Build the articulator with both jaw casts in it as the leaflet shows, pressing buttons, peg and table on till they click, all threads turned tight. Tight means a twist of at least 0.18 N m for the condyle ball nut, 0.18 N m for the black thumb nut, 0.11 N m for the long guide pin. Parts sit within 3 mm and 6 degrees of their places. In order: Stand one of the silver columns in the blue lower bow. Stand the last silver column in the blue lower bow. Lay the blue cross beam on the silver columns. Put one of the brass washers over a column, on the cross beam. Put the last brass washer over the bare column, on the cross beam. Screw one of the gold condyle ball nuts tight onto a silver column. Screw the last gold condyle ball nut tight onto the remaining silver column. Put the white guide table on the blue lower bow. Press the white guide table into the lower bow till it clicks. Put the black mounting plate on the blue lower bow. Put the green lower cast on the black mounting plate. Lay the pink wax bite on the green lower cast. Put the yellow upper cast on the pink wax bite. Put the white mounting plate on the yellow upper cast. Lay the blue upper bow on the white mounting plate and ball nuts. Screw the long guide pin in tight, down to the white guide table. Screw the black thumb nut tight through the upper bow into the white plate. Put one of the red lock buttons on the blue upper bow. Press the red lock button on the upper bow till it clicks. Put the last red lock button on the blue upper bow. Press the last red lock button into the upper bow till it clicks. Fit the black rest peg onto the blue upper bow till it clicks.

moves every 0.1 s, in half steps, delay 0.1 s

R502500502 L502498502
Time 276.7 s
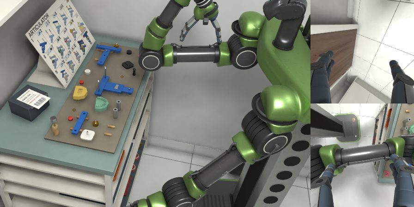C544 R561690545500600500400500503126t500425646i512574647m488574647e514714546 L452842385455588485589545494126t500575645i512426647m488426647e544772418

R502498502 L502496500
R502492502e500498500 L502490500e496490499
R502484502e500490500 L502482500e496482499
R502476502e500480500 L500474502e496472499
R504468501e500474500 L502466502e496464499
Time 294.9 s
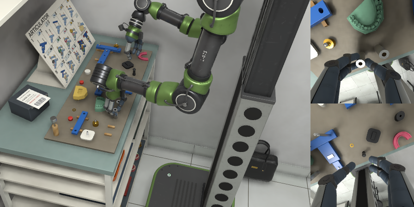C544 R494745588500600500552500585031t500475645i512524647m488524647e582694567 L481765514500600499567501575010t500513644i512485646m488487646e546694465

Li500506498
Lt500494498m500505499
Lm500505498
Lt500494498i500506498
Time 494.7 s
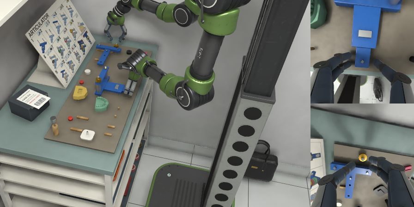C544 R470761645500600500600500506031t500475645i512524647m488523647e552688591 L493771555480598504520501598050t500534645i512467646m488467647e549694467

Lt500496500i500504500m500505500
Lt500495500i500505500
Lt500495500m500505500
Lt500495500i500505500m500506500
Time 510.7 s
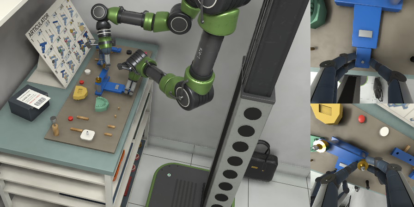C544 R464752574499600500473500596017t500482644i512516646m488517646e543688575 L493771555480598503520501598028t500523645i512479646m488478646e549694467

R500498500500654500500t500503500
R500498500498660500500t500505499i500498499m500496499 Lt500479492i500519492m500520493
R500498498498662502500t500506498i500497499m500495499 Lt500477491i500521491m500522492
R500498498498656502500t500507497
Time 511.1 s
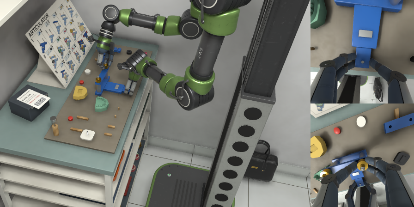C544 R463752575501600501551498586017t500482645i512515646m488516646e555691573 L493771555480598504520501598028t500524645i512479646m488478646e549694467

R500498498499650504500i500496499m500494498
R498498498499618504500t500503499i500498499m500497499
R498496498499576504500t500499501i500501500m500501500
R500498498499510504500t500497501i500502500m500502500
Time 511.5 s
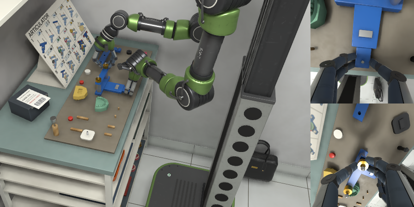C544 R463752575501600501596499527017t500482644i512515646m488516646e565693570 L493771555480598504521501598028t500523645i512479645m488478646e549694467

R501498496500446502500i500502500m500502500
R503500495500396500500t500498500
R502498498500366500500
R502498498498348500500i500502500m500501500
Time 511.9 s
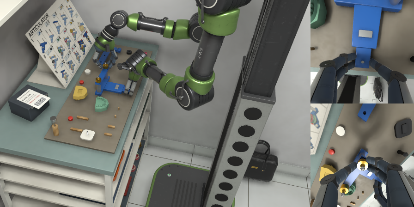C544 R464753575501600501586498551021t500479645i512517646m488519646e565693571 L493771555480598504520501598028t500523645i512479646m488479646e549694468

R500496498498340502500
R502496498496336503500m500501500
R502496498496336501500i500501500m500501500
R502496498496354499500t500504501i500497501m500496501
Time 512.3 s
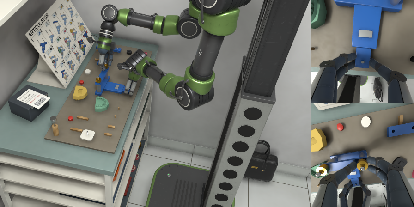C544 R464753575499600502517498598023t500479645i512519646m488519646e554691574 L493771555480598503520501598028t500523645i512479646m488479646e549694467

R504496497498396498500t500499501
R504496497498440498500m500496500
Rt500502499i500500499m500499499
Rt500507497i500498498m500497497
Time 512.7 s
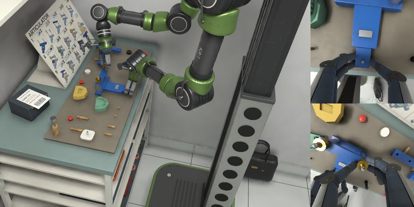C544 R464752574499600500462500593021t500479646i512517647m488517647e543687575 L493771555480598503520501598028t500523645i512479646m488479646e549694467

Rt500511496i500495498m500494497
Rt500508497i500496498m500495498
Rt500505499i500496499
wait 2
R500498498500548500500t500506498
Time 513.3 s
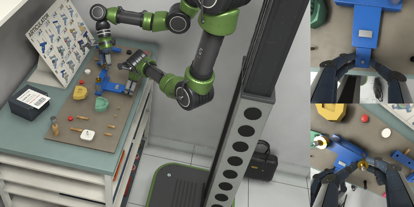C544 R464752574500600500460500592017t500482645i512516646m488516646e542687575 L493771555480598504520501598028t500523645i512479646m488479646e549694467

R500498498502598500500
R500498498500640500500
R500498498500656500500 Lt500479492i500520492m500520493
R500498498498662502500 Lt500484495i500516494m500515495
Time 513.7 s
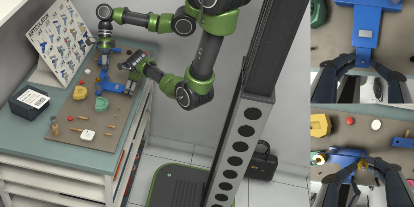C544 R464752574500600501509499600016t500482645i512516646m488516646e548689575 L493771555480598504520501598028t500524645i512479645m488479646e549694467

R500498498498662502500 Lt500482494i500518493m500518494
R500498498498656502500 Lt500479492i500519492m500519493
R498498498499648504500t500506498i500496499m500495499 Lt500476491i500521492m500521493
R498496498499616504500t500503499i500498499m500498499
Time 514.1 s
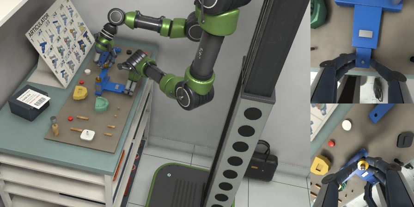C544 R463753575502600501582498557016t500483645i512516646m488516646e561693572 L493771555480598504520501598028t500524645i512479645m488479646e549694467

R498496498499574504500t500499500i500501500m500501500
R500498498500510502500t500498500i500502500m500502500
R501498496500448502500t500497500i500502500m500502500
R502498498500398500500t500498500
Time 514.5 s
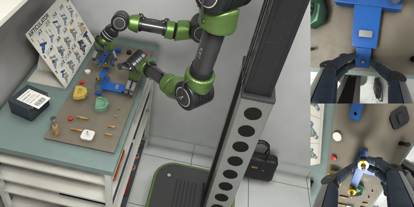C544 R463752575501600501597499524019t500481645i512518646m488518646e566693570 L493771555480598504520501598028t500524645i512479645m488479646e549694467

R502498498500366500500
R502496498498348500500
R500496498498340502500
R500496498496336503500
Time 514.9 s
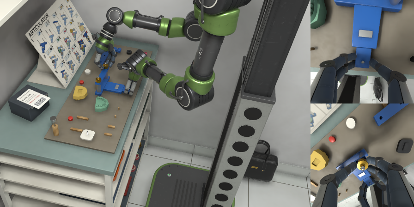C544 R464753574501600502558498581022t500480645i512519646m488519646e560692572 L493771555480598504520501598028t500524645i512479645m488479646e549694467

R502496498498336500500t500499500i500501500m500501500
R504494497498354498500t500503501i500497501m500497501
R504494497498396498500t500500501i500500501m500500501
R504496497498458498500t500504499i500497499m500497499
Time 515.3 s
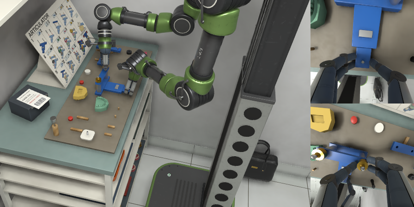C544 R464752574499600501477498597021t500480645i512518646m488518647e546689575 L493771555480598504520501598028t500524645i512479645m488479646e549694467

R502498498498538498500t500508497i500494498m500493498
R500498500500600498500t500506498i500496499m500495498
R500498500500640500500t500503499
R500498500500656500500t500504499m500496499
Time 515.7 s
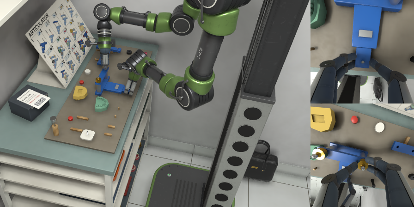C544 R463752574500600501495499600017t500482645i512515646m488517646e546689575 L493771555480598504520501598028t500524645i512479645m488479646e549694467

R500498500498662502500t500506498i500497499m500495499
R500498498498660502500
R500498498498654502500t500507498i500497499m500495498
R500496498499642504500t500505498
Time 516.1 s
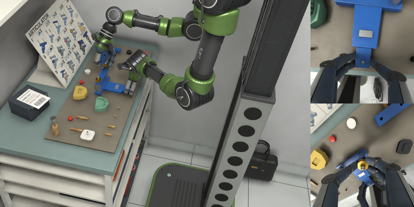C544 R463752575502600501573498568016t500482644i512515646m488517646e559692572 L493771555480598504520501598028t500524645i512479645m488479646e549694467

R498496498499606504500t500501500i500499500m500499500
R497496496499558504500t500499500i500501500m500501500
R499498496498488502500t500497500i500502500m500502500
R501498496500428502500i500502500m500502500
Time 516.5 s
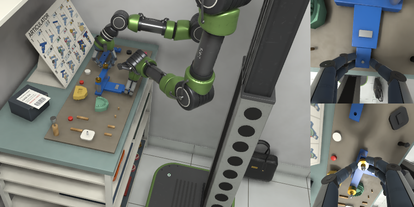C544 R463752575501600500598499521018t500482645i512516646m488518647e566693570 L493771555480598504521501598028t500524645i512479646m488479646e549694467

R504498497500382500500
R502498498500356502500m500501500
R502498498498344502500i500502500m500501500
R501498496498338502500t500501500
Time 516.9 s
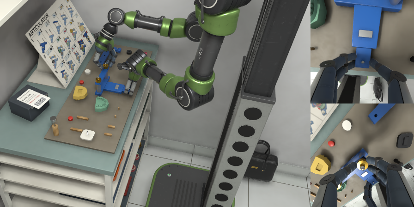C544 R464752575501600502568498573022t500479645i512518646m488520647e561693572 L493771555480598504520501598028t500524645i512479646m488479646e549694467

R502496498496336501500m500501500
R502496498498336500500t500499501i500499501m500498500
R504496497498368498500t500500501i500496501m500495500
R504496497498416498500t500502500i500499500m500497500
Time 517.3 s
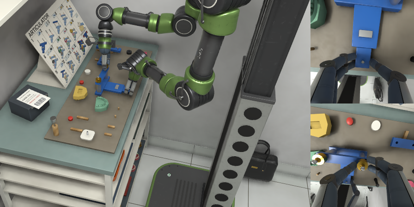C544 R463752575499600502487498599023t500479645i512519647m488520647e548689575 L493771555480598504520501598028t500524645i512479646m488479646e549694467

R502496498498492498500t500507498i500495498m500495498
R500498498500566500500t500511496i500493497m500492497
R500498500500620500500t500508497i500495498m500494497
R500498500500648500500t500506498i500497499m500495498
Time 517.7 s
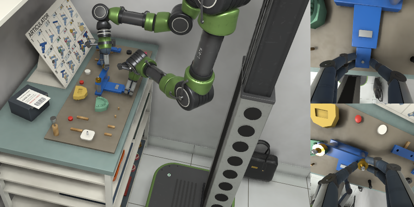C544 R463752574500600501483499599016t500482644i512515646m488516646e544688575 L493771555480598504520501598028t500524645i512479646m488479646e549694467

R500496500498660500500m500496499
R500496500498662502500
R500496500498658502500m500495499
R500496498499652504500t500507498i500496499m500494498
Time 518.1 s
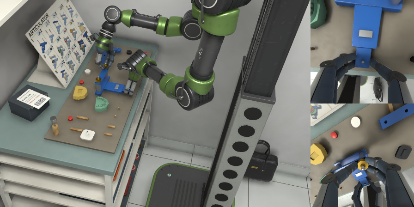C544 R463752575502600502564498577016t500482644i512515646m488516646e557692573 L493771555480598504520501598028t500524645i512479645m488479646e549694467

R498496498499630504500t500504499i500498499m500497499
R497496496499588504500t500501500i500499500m500499500
R499496496499530504500t500498500i500501500m500502500
R501498496498462502500t500497500i500502500m500502500
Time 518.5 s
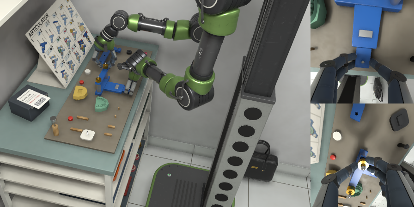C544 R463752575501600500597499522017t500482645i512516646m488517646e565693570 L493771555480598504521501598028t500524645i512479646m488479646e549694467

R501498496500408500500t500498500
R502498498500370500500
R502498498500350502500t500501500
R502498498498340502500t500501500
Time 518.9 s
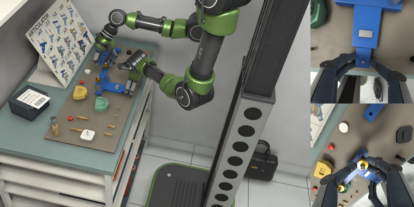C544 R464752575502600502570498571021t500480645i512518646m488519646e560693572 L493771555480598504520501598028t500524645i512479646m488479646e549694467

R501498496496336503500
R502496498496336501500
R502496498496346499500t500498501i500498501m500497500
R504496497498386498500t500502500i500499500m500498500
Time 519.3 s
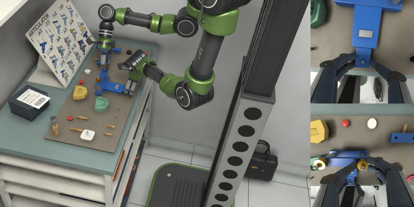C544 R464753574499600502500498600021t500480645i512518646m488519646e550690574 L493771555480598504520501598028t500524645i512479646m488479646e549694467

R504496497498442498500t500506498i500496499m500495499
R504496497500524498500t500511496i500493497m500492497
R500498498500590500500t500508498i500495499m500494498
R500498498500634500500t500505498i500497499
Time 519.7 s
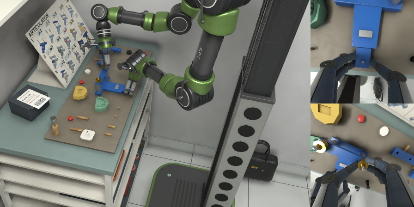C544 R464752574500600501474499597016t500483644i512515645m488517646e543688575 L493771555480598504520501598028t500524645i512479646m488479646e549694467

R500496500498654500500t500505499
R500496500498662500500 Lt500478492i500519492m500519494
R500498500498662502500 Lt500476490i500521491m500521493
R500496498498656502500
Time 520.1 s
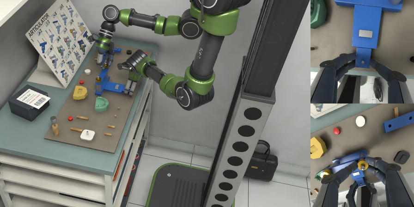C544 R463752575502600501553498585016t500482645i512515646m488516646e555691573 L493771555480598504520501598028t500524645i512479645m488479646e549694467

R500496498499648504500t500506498i500497499
R498496498499612504500t500502499i500499499m500498499
R497496496499570504500t500499500i500501500m500501500
R499498496500502502500t500498500i500502500m500502500
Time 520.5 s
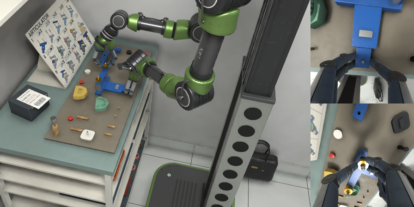C544 R463752575501600500596499526017t500482645i512516646m488517646e565693571 L493771555480598504521501598028t500524645i512479645m488479646e549694467

R501498496500438502500t500497500m500502500
R504498497500388500500i500501500
R502498498500360502500t500499500
R502498498498346502500i500501500
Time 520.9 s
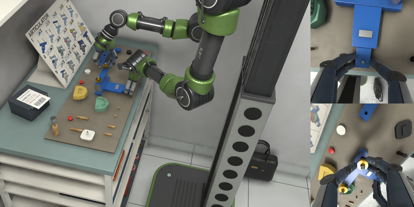C544 R464752575502600501584498554022t500479645i512518646m488519646e564693571 L493771555480598504520501598028t500524645i512479645m488479646e549694467

R501496496498338502500
R502496498498336500500
R502496498498336500500t500499500i500502500m500501500
R502496498496360499500t500503501i500497501m500496501
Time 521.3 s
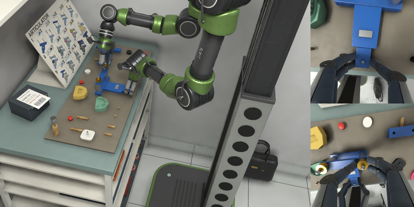C544 R464752574500600502513498599022t500479645i512518646m488519646e553691574 L493771555480598503520501598028t500524645i512479645m488479646e549694467

R504496497496404499500t500500501i500500501m500499500
R503496495498448498500t500504499i500497499m500496499
Rt500508497i500494498m500493498
Rt500505498i500496499m500495499
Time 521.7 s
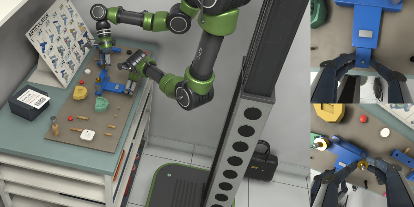C544 R464752574499600500461500592019t500481645i512517646m488518646e542687575 L493771555480598504520501598028t500524645i512479645m488479646e549694467

R502498500m500496499
Ri500497499m500495498
Rt500505499i500496499m500494498
hold
R502498500500526500500i500496499
R500498500500574500500t500506498i500495499m500494498
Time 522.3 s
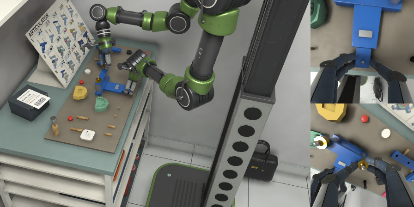C544 R464752574500600500460500592017t500482645i512516646m488517646e542687575 L493771555480598504520501598028t500524645i512479645m488479646e549694467

R500500500500620500500
R500498498500648500500
R500498498498658500500t500508497m500494498 Lt500478492i500519492m500519494
R500498498498662502500i500495498m500493498 Lt500476491i500521492m500521493
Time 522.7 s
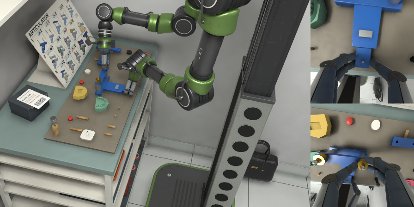C544 R463752574500600501510498600016t500482645i512515646m488516646e550690575 L493771555480598504520501598028t500524645i512479645m488479646e549694467

R498498500498660502500t500509497i500494498m500492498
R498498500498654502500t500508497i500495498m500493498
R498498498499636504500t500506499i500496499m500495499
R498498498499596504500t500501500i500499500m500499500
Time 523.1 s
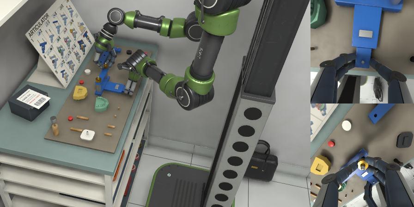C544 R463752575502600501583498556015t500483645i512514646m488516646e562693571 L493771555480598504520501598028t500524645i512479645m488479646e549694467

R497498496499544504500t500499500i500501500m500501500
R500498498498474502500t500497500i500502500m500502500
R501500496500418500500i500502500
R504500497500376500500t500498500
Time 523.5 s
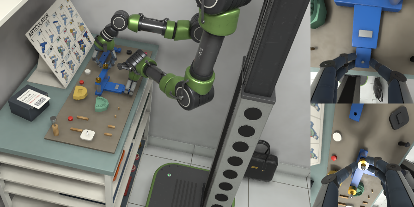C544 R463752575501600500597499525019t500481645i512516646m488518647e566693570 L493771555480598504520501598028t500524645i512479646m488479646e549694468

R502498498498352502500m500501499
R501496496496342503500t500500499
R501496496496338503500
R502496498496336503500i500502500
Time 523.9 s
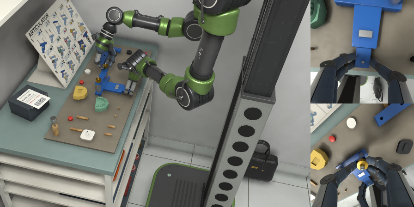C544 R464753575501600501556498583022t500479645i512517646m488519646e558692573 L493771555480598504520501598028t500524645i512479646m488479646e549694467

R504496497498340500500t500501501i500498500m500498500
R504496497498378498500t500497501m500497500
R504496497498428498500m500497501
R502496498498508498500t500501500i500499500m500501500
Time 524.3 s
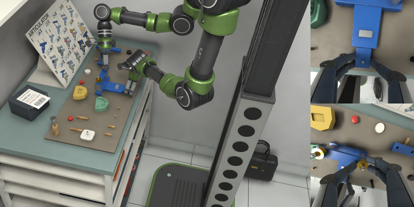C544 R464752575499600501476499597021t500479645i512517646m488518646e544688575 L493771555480598504520501598028t500524645i512479646m488479646e549694467

R500498498500578500500t500506499i500497499m500498499
R500498498500628500500t500510497i500495498m500495498
R500498498500652500500t500510497i500493498m500493498
R500498500498660500500 Lt500478492i500520492m500519494
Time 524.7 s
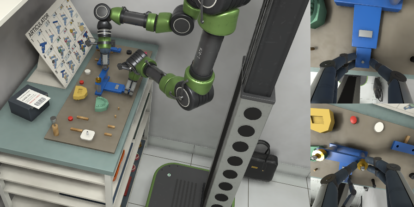C544 R463752574500600501497499600018t500481645i512515646m488517646e548689575 L493771555480598504520501598028t500524645i512479646m488479646e549694467

R500496500498662502500i500493498m500494498 Lt500477491m500520493
R502496500498658502500t500508497 Lt500476491i500521491m500521493
R500496498499650504500
R500496498499622504500t500504499i500497499m500497499
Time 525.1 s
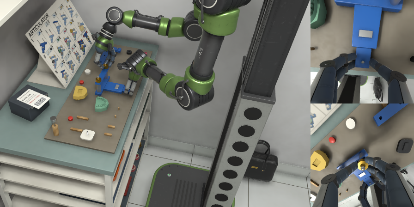C544 R463753575502600501575498566016t500482644i512514646m488516646e561693572 L493771555480598504520501598028t500524645i512479645m488479646e549694467

R499496496499580504500t500499500i500501500m500501500
R499496496501516504500t500498500i500502500m500502500
R501498496500450502500t500498500i500502500m500502500
R502498498502396500500
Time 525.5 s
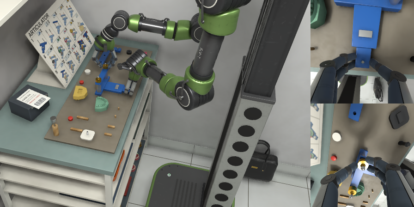C544 R463752575500600499598500521019t500481644i512516646m488518646e566693570 L493771555480598504520501598028t500524645i512479645m488479646e549694467

R502498498500364500500
R502498498498348502500
R502498498498340502500
R502496498496336503500
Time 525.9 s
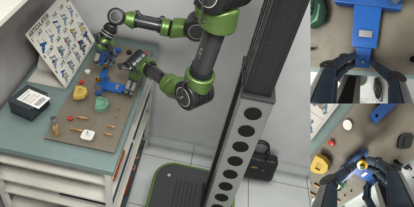C544 R464753574502600501567498574022t500479645i512517646m488519646e560692572 L493771555480598504520501598028t500524645i512479645m488479646e549694467

R502496498498336500500
R502496498498352500500t500503501i500498500m500497501
R502496498498396498500t500498501
R504496497498458498500t500499500i500499500m500501500
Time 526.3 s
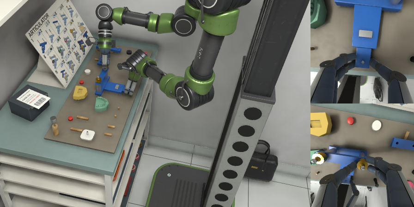C544 R464752575499600501486499599021t500479645i512517646m488519646e546689575 L493771555480598504520501598028t500524645i512479645m488479646e549694467

R502498498498538498500t500503498i500497499m500499499
R502498498500600500500t500508497i500494498m500496498
R500500500500640500500t500509497i500493498m500494498
R502498500500656500500t500508498i500494498m500494498
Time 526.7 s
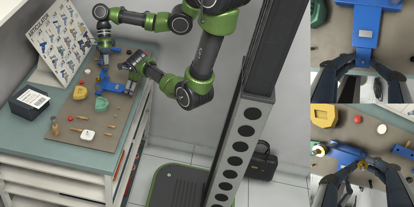C544 R463752574500600501486499599018t500481644i512515646m488517646e546689575 L493771555480598504520501598028t500524645i512479645m488479646e549694467

R500498500498662500500t500508498i500494498m500494498
R500496498498662502500i500494498
R500496498499656504500i500493498
R500496498499644504500t500506498i500495498m500495498
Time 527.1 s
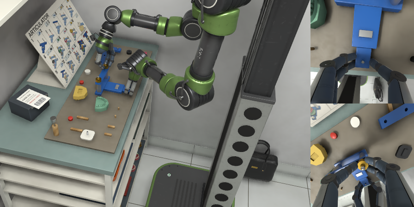C544 R463753575502600501565498576016t500482644i512514646m488516646e559692572 L493771555480598504520501598028t500524645i512479645m488479646e549694467

R500496498499606506500t500502499i500498499m500498499
R497496496499560504500t500499500i500501500m500501500
R499498496501490504500t500498500i500502500m500502500
R501498496500428502500
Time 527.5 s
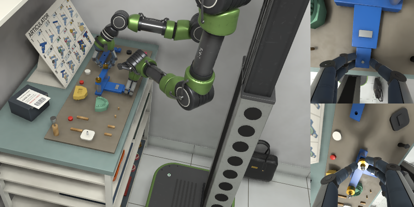C544 R463752575501600500598499522017t500481644i512515646m488517646e566693570 L493771555480598504521501598028t500524645i512479645m488479646e549694467

R502498498500382502500
R502498498500356502500
R502498498498344502500 Lt500479493i500518493m500518495
R502496498498338502500 Lt500481494i500517494m500516495
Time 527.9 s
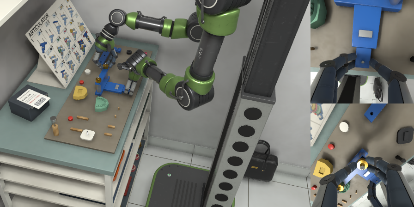C544 R464753575501600501576499565021t500479644i512516646m488518646e562693572 L493771555480598504520501598028t500524645i512479645m488479646e549694467

R500496498498336500500 Lt500479492i500519492m500518494
R502496498498338500500t500499501m500500501 Lt500476490i500521491m500520493
R502496498498368498500t500498501i500501501
R504496497498416498500t500502500i500498500m500499500
